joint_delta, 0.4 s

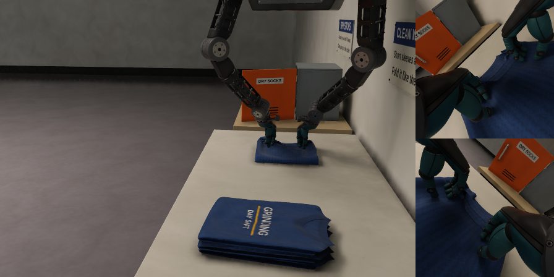R joints 6 8 -68 54 -33 -19 60, 280 30 826, 1 0 -100, 78 63 1, 18, tips 15 30 124, 21 63 125, 4 64 126, -13 64 121. L joints -23 16 -34 72 -62 -27 92, 228 174 828, 2 0 -100, -100 -5 -2, 18, tips 15 -30 125, 21 -63 125, 4 -64 125, -13 -64 122. Torso joints 721. Base. Camera -1634 -548 1419, 83 48 -27, 50 -87 0

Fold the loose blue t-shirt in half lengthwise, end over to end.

R498485515480473506512516t501490500i500505500m500508500r500507500 L509496502488496507505512t500507500i500494500m500494500r500493500 B500500500
